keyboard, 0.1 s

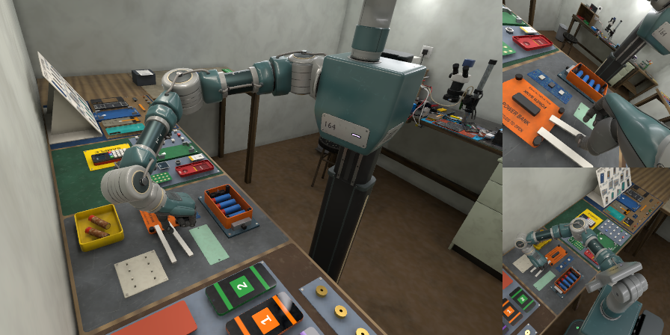R -143 539 571, 0 100 8, 79 -5 62, 14, tips 15 26 125, 15 66 126, 6 44 74, -10 40 66, -21 39 60. Base. Camera 591, 4 52 85, 100 -8 0

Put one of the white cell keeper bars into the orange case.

> i1 x1 index 0 1 0
